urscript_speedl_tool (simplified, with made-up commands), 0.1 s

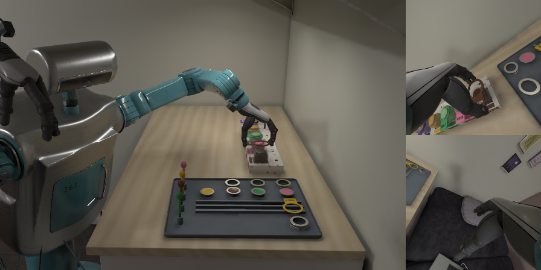R -293 206 591, 0 100 0, 88 0 -48, 96, tips 15 -12 123, 21 106 124, 4 106 125. L 179 459 1141, 2 100 0, -99 1 -15, 71, tips 15 -5 124, 24 -90 126, 6 -91 126. Base. Camera 566, 0 36 93, 100 0 0

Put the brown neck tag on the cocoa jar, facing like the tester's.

right: speedl(in_tool([0.000, 0.000, 0.000, 0.00, 0.00, 0.00]), a=5)
right: rq_move(0)
right: set_thumb([0.000, 0.000, 0.000])
right: set_index([0.000, 0.000, 0.000])
right: set_middle([0.000, 0.000, 0.000])
left: speedl(in_tool([-0.029, -0.015, 0.053, 0.00, -0.04, -0.10]), a=5)
left: rq_move(106)
left: set_thumb([0.000, 0.000, 0.000])
left: set_index([0.000, 0.000, 0.000])
left: set_middle([0.000, 0.000, 0.000])
set_base([0.000, 0.000, 0.00])
